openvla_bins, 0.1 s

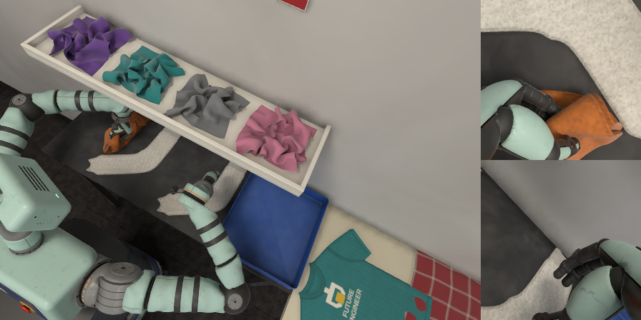R -112 91 926, -8 38 92, 47 -80 37, 43, tips 13 12 104, 18 67 105, 3 68 105. L -507 -89 1026, -82 46 33, -46 -22 -86, 10, tips 12 -29 103, 18 -51 105, 4 -52 105. Base. Camera 1776, 12 -45 -89

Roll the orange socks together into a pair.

128 128 128 128 128 128 136 128 128 128 128 128 128 128 128 128 130 128 130 130 125 120 21 128 128 128 128 128 128 128 128 128 128 128 128
